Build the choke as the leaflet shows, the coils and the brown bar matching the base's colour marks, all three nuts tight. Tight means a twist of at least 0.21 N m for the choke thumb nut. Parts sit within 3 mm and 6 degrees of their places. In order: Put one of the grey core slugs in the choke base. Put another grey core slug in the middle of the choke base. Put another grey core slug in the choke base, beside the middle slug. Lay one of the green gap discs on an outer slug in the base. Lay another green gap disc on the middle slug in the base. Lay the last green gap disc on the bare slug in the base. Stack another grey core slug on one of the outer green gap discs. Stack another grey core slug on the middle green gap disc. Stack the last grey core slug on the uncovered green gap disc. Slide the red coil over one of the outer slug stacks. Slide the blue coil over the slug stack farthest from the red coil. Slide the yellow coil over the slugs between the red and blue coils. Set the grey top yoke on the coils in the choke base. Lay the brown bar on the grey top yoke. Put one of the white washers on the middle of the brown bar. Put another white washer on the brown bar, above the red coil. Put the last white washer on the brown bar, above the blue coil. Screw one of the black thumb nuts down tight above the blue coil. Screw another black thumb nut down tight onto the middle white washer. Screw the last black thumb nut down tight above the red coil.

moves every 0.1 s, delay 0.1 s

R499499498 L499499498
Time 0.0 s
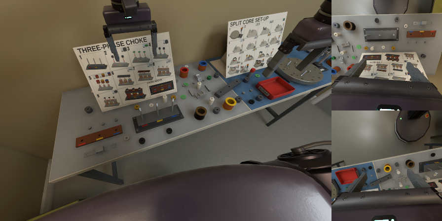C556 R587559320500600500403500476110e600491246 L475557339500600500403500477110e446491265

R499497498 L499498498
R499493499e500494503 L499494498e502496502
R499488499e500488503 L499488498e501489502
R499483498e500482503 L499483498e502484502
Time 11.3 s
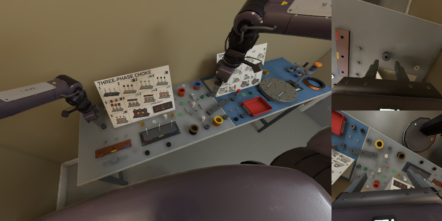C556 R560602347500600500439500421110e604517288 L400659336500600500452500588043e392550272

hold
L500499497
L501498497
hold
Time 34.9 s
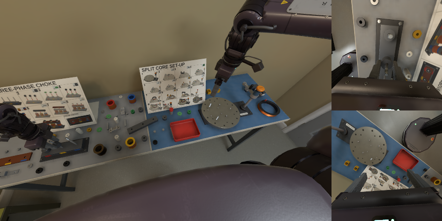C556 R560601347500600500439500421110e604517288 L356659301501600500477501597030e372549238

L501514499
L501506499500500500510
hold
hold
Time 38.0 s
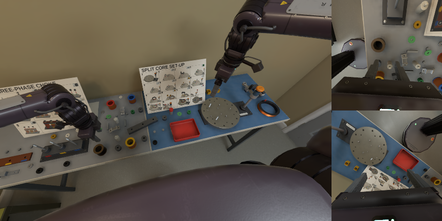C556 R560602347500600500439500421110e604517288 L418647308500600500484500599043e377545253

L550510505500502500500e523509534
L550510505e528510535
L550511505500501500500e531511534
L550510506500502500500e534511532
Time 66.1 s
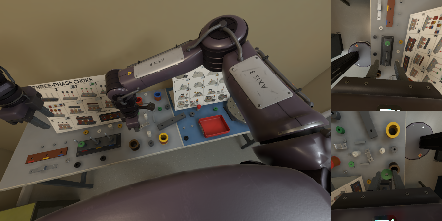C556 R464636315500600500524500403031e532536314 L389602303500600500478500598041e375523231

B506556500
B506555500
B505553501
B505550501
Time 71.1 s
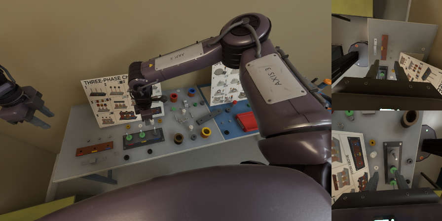C556 R477638328494600499529500404044e545535317 L390601303500600500478500598041e375523232

R533511535498495506500e527503501
R532513535498496505500e520504500
R531515535499495505500e517511501
R532517534499495505500e515515501
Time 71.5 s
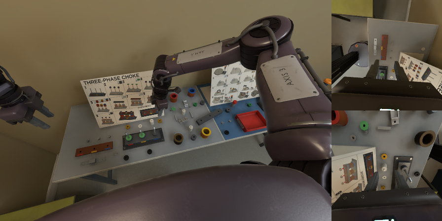C556 R490644344486599494536500407044e558537318 L389601303500600500478500598041e375523231

R532518534498496505500e511517501
R532518535498496505500e506522501
R532517535498496505500e500523501
R531516531498496504500e494524501
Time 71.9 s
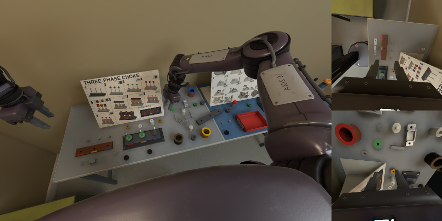C556 R504652360479597490542500409044e564544318 L389601303500600500478500598041e375523231

R524513524499496503500
R516510516500497503500
R508504508
hold
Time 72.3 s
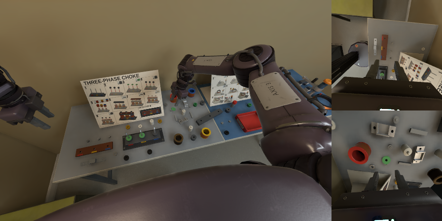C556 R514658370475596487547500412044e562552318 L389602303500600500478500598041e375523231

hold
hold
hold
hold
R501501499500496499500
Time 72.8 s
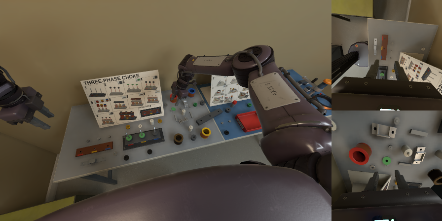C556 R514658370475596487547500412044e562553318 L389602303500600500478500598041e375523231

R501502498501492498500e485508502
R500503497501487497500
R500505497502485497500
R500510497502487498500e482512499
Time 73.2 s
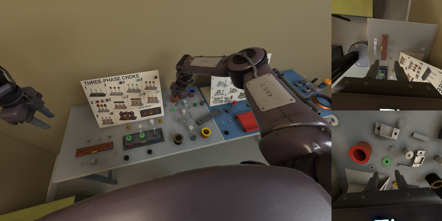C556 R513659370479597485557500418044e557555318 L389602303500600500478500598041e374523231

R501516498501492499500e482521498
R502527498500496499500e477529494
R502535498e474532491
R501529497e477528492
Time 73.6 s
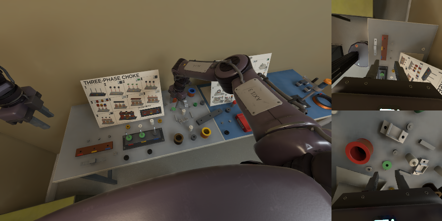C556 R513666370484597484568499427044e550561318 L389601303500600500478500598041e375523231

R501516498e484519493
R502506498e491510496
Re495505498
R502499498
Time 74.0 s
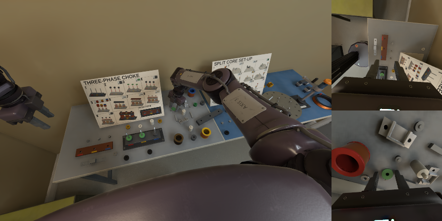C556 R513676370484597484568499427044e545569315 L389601303500600500478500598041e375523231

hold
hold
hold
hold
R502498496
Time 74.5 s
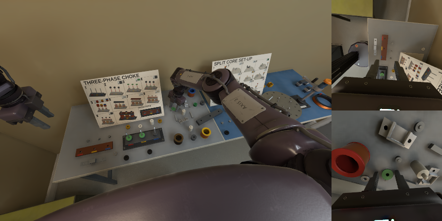C556 R513676370484597484568499427044e544569315 L389601303500600500478500598041e375523231

R502498495
R502498496
hold
hold
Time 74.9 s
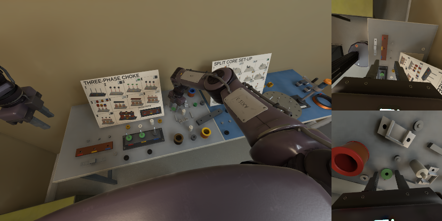C556 R513676370484597484568499427044e546568316 L389601303500600500478500598041e375523231

R502499497500500500481
hold
hold
hold
hold
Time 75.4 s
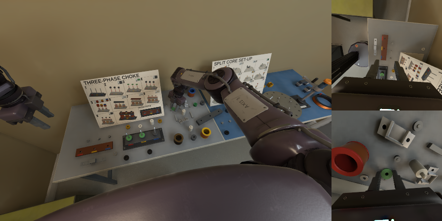C556 R513676370484597484568499427031e546568316 L389601303500600500478500598041e375523231

hold
R501498498501500501492
R501489498
R502477498500500500500
R502462497
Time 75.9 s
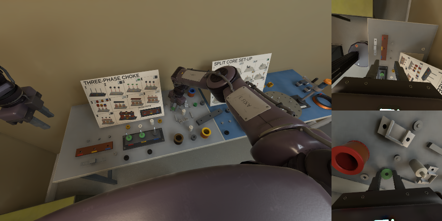C556 R513674369483597485568500427031e548566316 L389601303500600500478500598041e375523231

R501452495500501500500
R495454485500504499500
R486462472501507497500
R479472464503510496500
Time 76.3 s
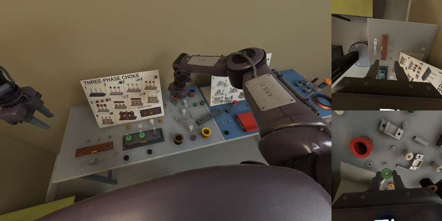C556 R512656367484598486566500425031e559553318 L389601303500600500478500598041e375523231

R475480459503512496500
R473484457502513496500 L501499499
R473485457502512496500
R474485457502512495500e487493502
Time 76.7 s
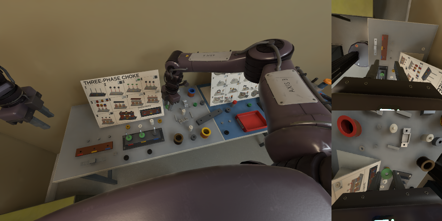C556 R502646352487599492554500416031e567548317 L389601303500600500478500598041e375523231

R474486456502513495500
R474486456502513495500e476493503
R475488456501513495500e469489502
R479491463501511496500e468486500
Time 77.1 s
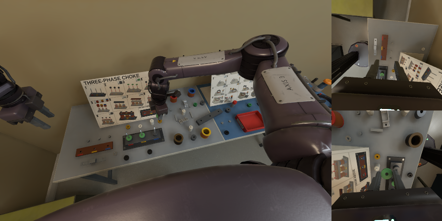C556 R489640331495600499534500406031e561545318 L389602303500600500478500598041e375523231

R486493473501507497500e473486498
R493495485500504498500e485492499
Re494498500
hold
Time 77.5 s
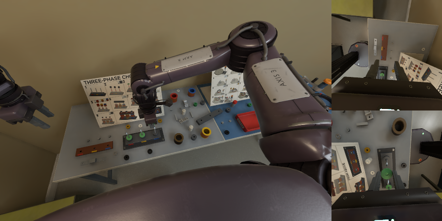C556 R482636319500600501523500403031e551539318 L390601303501600500478500598041e375523231

hold
hold
hold
R500499499
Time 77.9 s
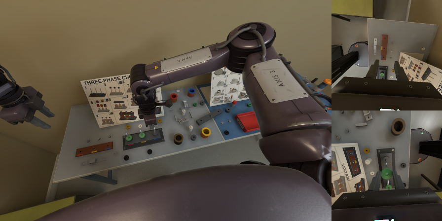C556 R482636319500600500522500403031e550540318 L390602303500600500478500598041e375523231

R500500500
hold
R501500500
hold
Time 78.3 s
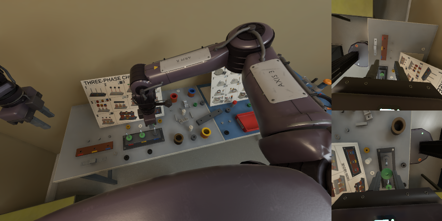C556 R481637319500600500522500403031e550540318 L390602303500600500478500598041e375523231

hold
R504504500
R508510501
R508514501
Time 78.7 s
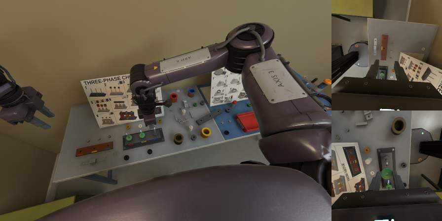C556 R482637320500600500523500403031e550540318 L390602303500600500478500598041e375523231

R507515500
R505512500
R502508500
R501507499
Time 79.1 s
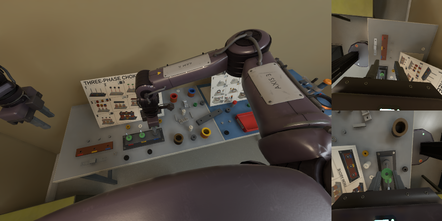C556 R484643320500600500522500403031e551544318 L390602303500600500478500598041e375523231

R501508498
R501512499
R501517500
R502524499e493512501
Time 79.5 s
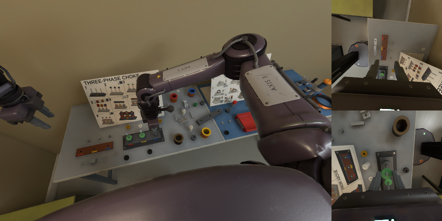C556 R484647320500600500523500403031e550546319 L390602303500600500478500598041e375523231

R501528499e492515499
R501525499e494515499
R501519499e494511499
R501512499
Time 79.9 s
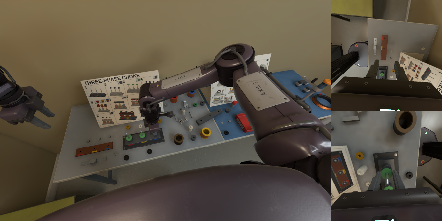C556 R484660320500600500522500403031e548553318 L390602303500600500478500598041e375523231

R501505499500500500510
R501502499
hold
hold
